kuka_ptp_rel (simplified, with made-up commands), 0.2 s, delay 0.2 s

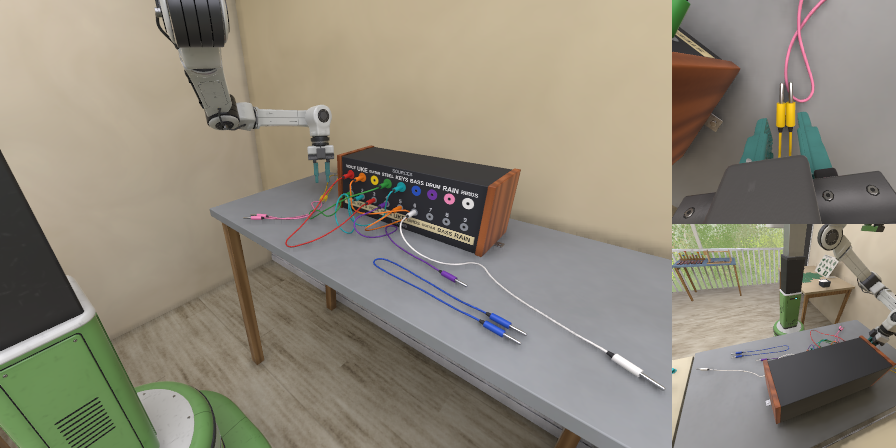R joints 116 -56 -89 80 -67 -90 118, 763 98 927, -15 -15 -98, -70 71 0, 30. Torso joints 599. Base. Camera -37 -673 1289, 67 59 -45, 65 -76 -3

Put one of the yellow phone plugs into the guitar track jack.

; hold
